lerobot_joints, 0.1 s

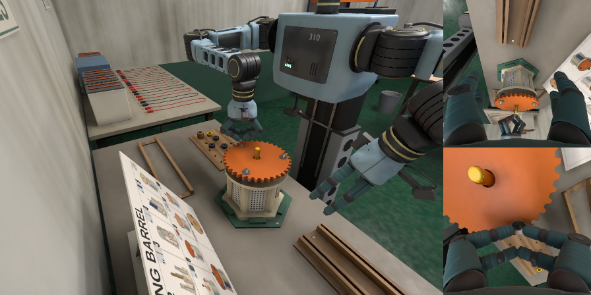R joints 85 17 -92 111 -96 88 -57, 351 17 181, 0 0 -100, 87 -50 0, 10, tips 19 -11 109, 19 15 108, -19 7 108, -19 -6 108. L joints 85 109 -91 130 -70 72 27, 319 330 215, 7 -42 -91, 98 17 0, 112, tips 19 66 131, 19 -66 131, -19 -66 131, -19 66 131. Torso joints 731. Base. Camera 704 511 538, -42 -73 -54, -86 50 -1
{"right_j1.pos": 84.6, "right_j2.pos": 17.3, "right_j3.pos": -92.0, "right_j4.pos": 110.7, "right_j5.pos": -96.4, "right_j6.pos": 88.2, "right_j7.pos": -56.7, "right_grip.pos": 9, "right_thumb_x.pos": 18.6, "right_thumb_y.pos": -11.4, "right_thumb_z.pos": 108.8, "right_index_x.pos": 18.6, "right_index_y.pos": 14.7, "right_index_z.pos": 108.2, "right_middle_x.pos": -18.6, "right_middle_y.pos": 6.8, "right_middle_z.pos": 108.1, "right_ring_x.pos": -18.6, "right_ring_y.pos": -6.2, "right_ring_z.pos": 107.8, "left_j1.pos": 84.7, "left_j2.pos": 109.0, "left_j3.pos": -90.6, "left_j4.pos": 130.3, "left_j5.pos": -70.1, "left_j6.pos": 72.2, "left_j7.pos": 26.9, "left_grip.pos": 100, "left_thumb_x.pos": 18.7, "left_thumb_y.pos": 66.3, "left_thumb_z.pos": 131.1, "left_index_x.pos": 18.6, "left_index_y.pos": -66.1, "left_index_z.pos": 130.9, "left_middle_x.pos": -18.6, "left_middle_y.pos": -66.2, "left_middle_z.pos": 131.3, "left_ring_x.pos": -18.6, "left_ring_y.pos": 66.4, "left_ring_z.pos": 131.0, "t1.pos": 731.4, "forward.pos": 0.0, "left.pos": 0.0, "turn_left.pos": 0.0}

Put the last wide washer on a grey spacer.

{"right_j1.pos": 84.3, "right_j2.pos": 17.6, "right_j3.pos": -92.3, "right_j4.pos": 111.0, "right_j5.pos": -96.8, "right_j6.pos": 87.9, "right_j7.pos": -56.6, "right_grip.pos": 0, "right_thumb_x.pos": 18.7, "right_thumb_y.pos": -9.1, "right_thumb_z.pos": 107.5, "right_index_x.pos": 18.6, "right_index_y.pos": 10.9, "right_index_z.pos": 106.2, "right_middle_x.pos": -18.6, "right_middle_y.pos": 4.8, "right_middle_z.pos": 106.8, "right_ring_x.pos": -18.6, "right_ring_y.pos": -4.3, "right_ring_z.pos": 106.3, "left_j1.pos": 84.7, "left_j2.pos": 109.0, "left_j3.pos": -90.6, "left_j4.pos": 130.3, "left_j5.pos": -70.1, "left_j6.pos": 72.2, "left_j7.pos": 26.9, "left_grip.pos": 100, "left_thumb_x.pos": 18.7, "left_thumb_y.pos": 65.7, "left_thumb_z.pos": 131.0, "left_index_x.pos": 18.6, "left_index_y.pos": -66.2, "left_index_z.pos": 130.9, "left_middle_x.pos": -18.6, "left_middle_y.pos": -66.3, "left_middle_z.pos": 131.5, "left_ring_x.pos": -18.6, "left_ring_y.pos": 66.3, "left_ring_z.pos": 131.1, "t1.pos": 731.4, "forward.pos": 0.0, "left.pos": -0.1, "turn_left.pos": 0.0}
